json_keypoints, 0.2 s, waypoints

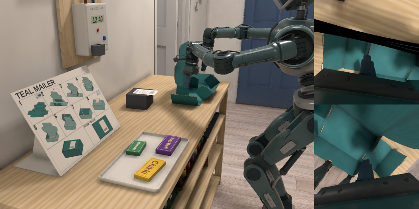R 504 -117 123, 13 8 -99, 74 -67 4, 0. L 543 114 79, 16 -1 -99, -1 -100 1, 0. Base. Camera 150 1693 556, 32 -89 -34, -94 -34 0
{"right": {"points": [488.6, -127.0, 241.5, 496.3, -110.4, 122.5, 511.0, -123.9, 123.3]}, "left": {"points": [524.3, 115.1, 197.9, 543.3, 103.6, 79.6, 543.5, 123.6, 79.4]}, "base": [0.0, 0.0, 0.000]}

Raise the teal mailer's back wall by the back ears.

{"right": {"points": [484.1, -124.1, 243.6, 482.7, -112.6, 123.7, 501.3, -121.2, 124.4]}, "left": {"points": [525.3, 116.1, 183.4, 542.0, 104.9, 64.6, 542.1, 125.4, 64.4]}}
